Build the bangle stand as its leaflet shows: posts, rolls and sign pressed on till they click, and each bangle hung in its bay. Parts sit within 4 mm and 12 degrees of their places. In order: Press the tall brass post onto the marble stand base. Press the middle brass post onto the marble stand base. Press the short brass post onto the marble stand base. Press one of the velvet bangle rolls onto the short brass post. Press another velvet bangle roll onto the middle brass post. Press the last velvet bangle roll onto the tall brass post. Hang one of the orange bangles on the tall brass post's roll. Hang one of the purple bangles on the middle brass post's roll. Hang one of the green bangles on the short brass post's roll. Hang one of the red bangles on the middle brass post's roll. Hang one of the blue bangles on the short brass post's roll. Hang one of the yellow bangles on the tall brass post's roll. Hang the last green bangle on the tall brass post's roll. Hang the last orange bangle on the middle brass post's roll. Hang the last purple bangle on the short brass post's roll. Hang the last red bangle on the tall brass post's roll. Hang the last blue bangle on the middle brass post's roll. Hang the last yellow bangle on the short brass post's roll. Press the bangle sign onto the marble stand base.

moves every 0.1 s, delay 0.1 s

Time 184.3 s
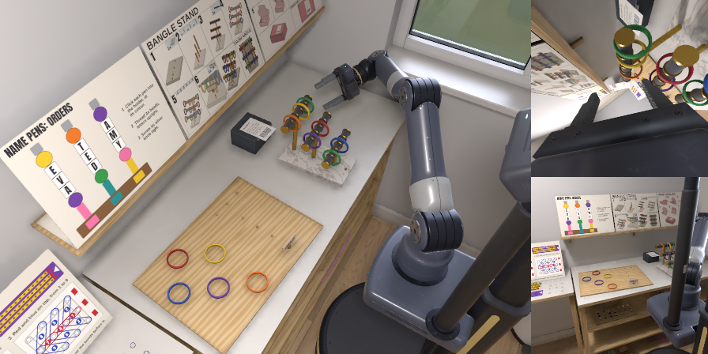C551 R549756544415532458539592492079e610705491

R486498436515478510500
R483507438516477512500
R481513439516477513500
R480518442516478513500
R478521443516478513500
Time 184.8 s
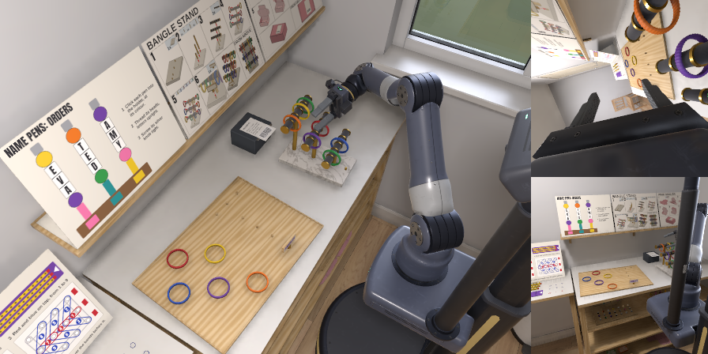C551 R541756511429531436516594529079e602693479

R478524446516479513500
R477526446516479514500
R477527447516479514500
R477527448516479514500
R477527448516479514500
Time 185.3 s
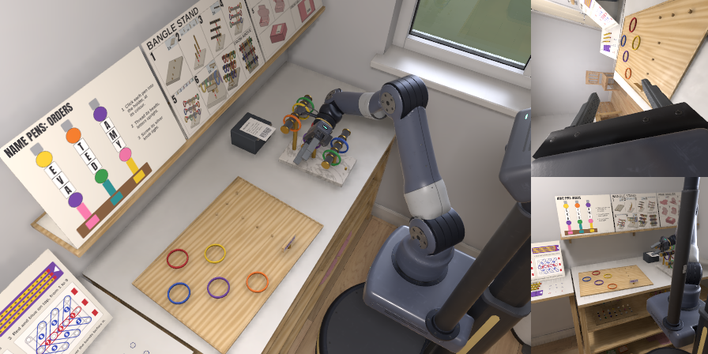C551 R529770482449537422476580554079e590691472

R478527449515479514500
R478527448515479514500
R479527448515480514500
R479527448514479514500
R479526449514479514500
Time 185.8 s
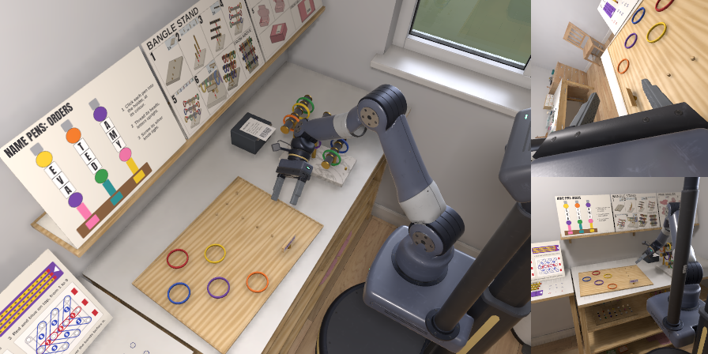C551 R515786450472550418431548554079e572693459

R479525448514479515500
R480524447513478515500
R481523448512478514500
R482523448511478514500
R485519451509479512500
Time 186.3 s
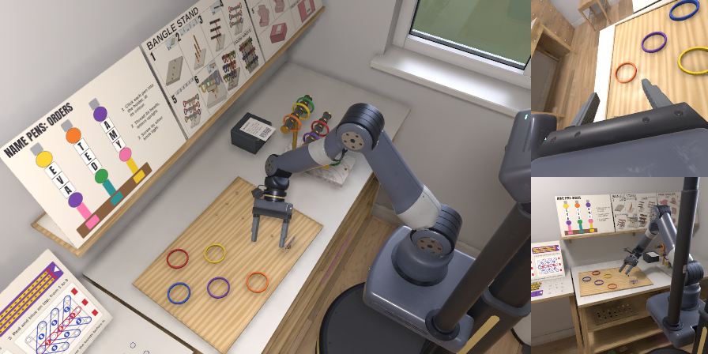C551 R505799424488563423406519530079e560696447

R488517456507481511500
R493515471505487508500
R498514485503494504500
R500508495501498501500
hold
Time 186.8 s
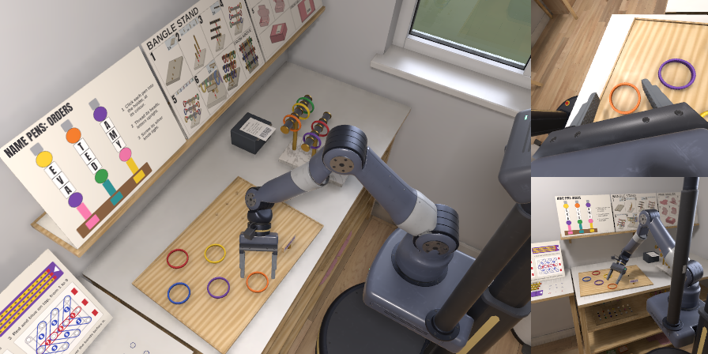C551 R499809405499571429400500502079e551700435

R501500501
hold
hold
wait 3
R502499502
hold
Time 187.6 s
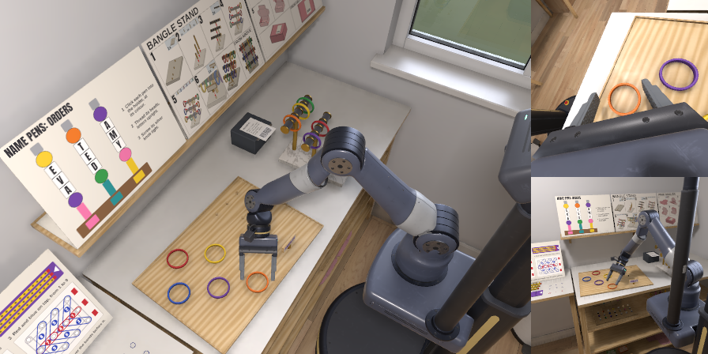C551 R499810405499571430400500502079e551701435

hold
hold
R500507500
R500514501
R501517501
R501514501
